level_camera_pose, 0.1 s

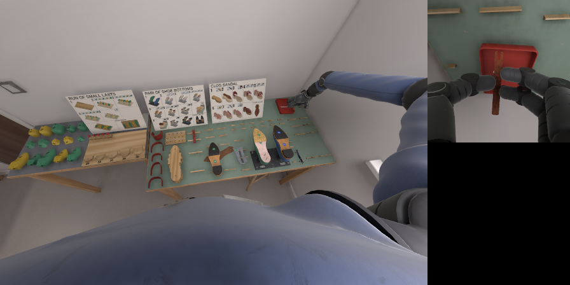R 630 855 817, -2 93 37, -100 0 -5, 5, tips 0 -16 159, 15 11 160, -15 12 159. Base. Camera 943, -1 87 49, 100 1 0
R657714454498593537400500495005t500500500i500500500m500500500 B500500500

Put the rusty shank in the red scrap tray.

R657714454498593538400500495000t500503498i500497498m500498499
